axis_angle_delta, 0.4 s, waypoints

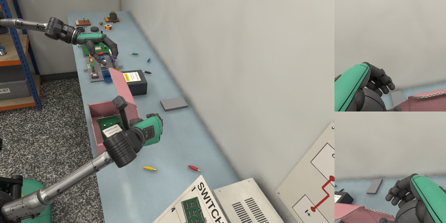R 647 -193 225, 1 83 -55, 100 -1 0, 33, tips 15 23 124, 21 71 125, 4 71 125, -13 71 122, -27 73 109. L 612 132 259, 44 -54 -72, -89 -12 -45, 33, tips 15 -23 124, 21 -70 125, 4 -71 125, -12 -71 121, -28 -73 109. Base. Camera 475 -693 742, 34 66 -67, 92 -37 11

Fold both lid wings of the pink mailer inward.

right position: 0.0 0.0 0.0; gripper: 3.3; thumb: 0.0 0.0 0.0; index: 0.0 -0.1 0.0; middle: 0.0 0.0 0.0; ring: 0.0 0.0 0.0; little: 0.0 0.0 0.0
left position: 2.8 3.2 -1.1; rotation: -0.62 0.70 -0.36 24.8; gripper: 3.3; thumb: 0.0 -0.1 0.0; middle: 0.0 0.0 0.0; ring: 0.0 -0.1 0.0; little: 0.0 0.0 0.0
base: 0.0 0.0 0.0
